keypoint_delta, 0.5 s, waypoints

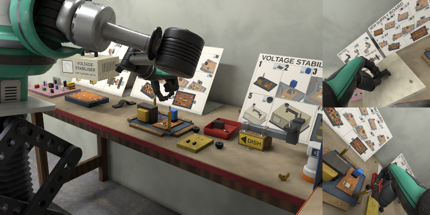R 35 345 1122, 37 93 1, 63 -26 73, 0, tips 17 35 106, 19 52 108, 7 45 63, -10 43 57, -22 42 52. L -293 207 1365, 0 100 0, -47 0 -88, 8, tips 15 -36 124, 24 -59 125, 8 -59 126, -9 -34 65, -21 -40 53. Base. Camera 1192, 0 32 95, 100 -1 0

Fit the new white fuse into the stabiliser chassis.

R475554528507498508512493514t500502499i500498499m500499503r500499502l500499502 L500498500504501507496501493t504469485i497516493m498515493r500500500l500500500
